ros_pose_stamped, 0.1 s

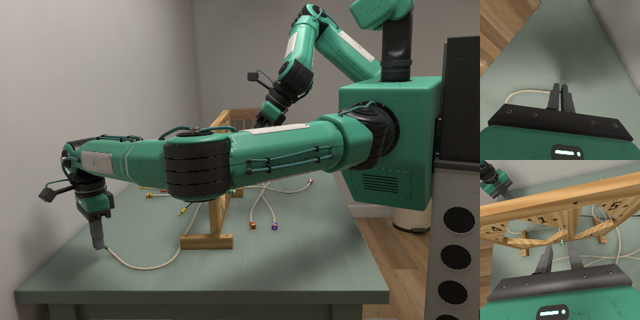R 384 203 1021, 57 29 -77, 46 -89 1, 30. L 573 568 841, -1 0 -100, 92 -38 -1, 5. Base. Camera -179 1101 1243, 53 -81 -25, -84 -54 -5
right_pose: {position: {x: 0.3842, y: 0.2030, z: 1.0207}, orientation: {x: -0.914, y: -0.225, z: -0.328, w: 0.077}}
right_gripper: {position: 0.0305}
left_pose: {position: {x: 0.5725, y: 0.5679, z: 0.8407}, orientation: {x: -0.832, y: -0.555, z: 0.004, w: 0.003}}
left_gripper: {position: 0.0049}
base: {forward: 0.0000, left: 0.0000, turn_left: 0.000}

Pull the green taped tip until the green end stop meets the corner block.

right_pose: {position: {x: 0.3841, y: 0.2031, z: 1.0207}, orientation: {x: -0.914, y: -0.224, z: -0.329, w: 0.077}}
left_pose: {position: {x: 0.5728, y: 0.5682, z: 0.8407}, orientation: {x: -0.832, y: -0.555, z: 0.005, w: 0.002}}
left_gripper: {position: 0.0000}
base: {forward: 0.0001, left: 0.0001, turn_left: 0.000}
